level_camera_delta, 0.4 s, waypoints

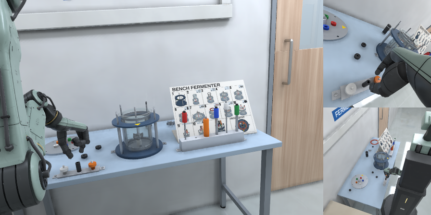R -371 344 763, 0 100 1, 55 -1 84, 15, tips 20 32 149, 20 80 150, 8 52 89, -13 49 80. Base. Camera 439, -2 24 97, 100 8 0

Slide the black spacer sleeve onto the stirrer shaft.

R499508501500500501501t500500500i500501500m500500500r500499501 B500500500
